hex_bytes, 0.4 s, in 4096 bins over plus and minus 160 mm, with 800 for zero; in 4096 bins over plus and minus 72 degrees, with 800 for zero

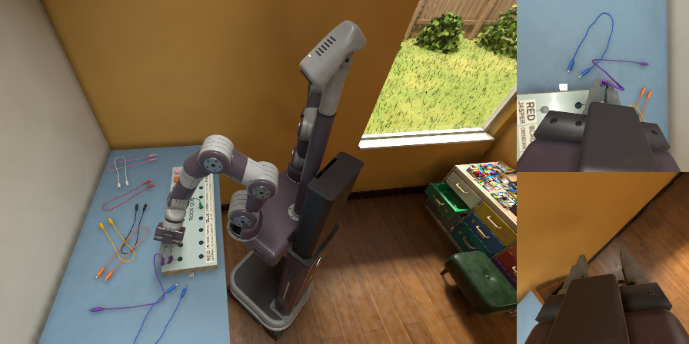R 317 783 1180, 12 84 54, 90 13 -41, 60. L -297 879 427, -24 79 -56, -96 -26 5, 12. Base. Camera 1043, 3 70 71, 100 -5 0

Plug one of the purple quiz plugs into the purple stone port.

8038078048008008005BC4436977E88147C69F8FFF800800800
